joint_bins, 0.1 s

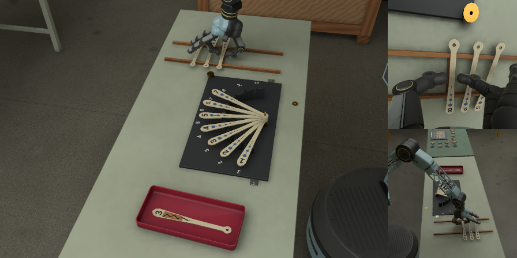R joints 35 45 -3 95 10 34 -28, 664 -438 17, 13 -3 -99, 95 -28 13, 19, tips 0 -22 157, 30 124 157, 0 20 160, -30 125 157. Torso joints 507. Camera 855 937 1008, -3 -70 -71, -100 8 -4

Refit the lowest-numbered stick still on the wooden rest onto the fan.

128 129 128 127 128 128 128 29 128 129 128 128 128 128 128 127 128 128 128 128 128
